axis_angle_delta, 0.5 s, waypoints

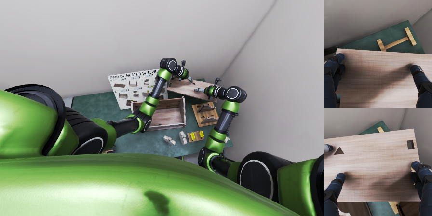R 557 -196 233, 52 2 -85, -6 -100 -6, 126, tips 0 -72 145, 12 71 147, -12 71 147. L 639 -18 232, 44 -12 -89, -12 -99 7, 126, tips 0 72 146, 12 -71 147, -12 -70 147. Base. Camera 94 12 861, 41 9 -91, 21 -98 0

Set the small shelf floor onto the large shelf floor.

right position: -0.1 -0.3 0.0; rotation: -0.87 0.13 -0.47 0.7; thumb: 0.0 0.0 0.0; middle: 0.0 2.0 -1.0
left position: 0.1 0.3 0.0; rotation: 0.96 -0.16 -0.21 0.6; gripper: 12.6; thumb: 0.0 0.0 0.0; index: 0.0 0.0 0.1; middle: 0.0 -2.0 -1.0
base: -1.3 0.7 -0.6
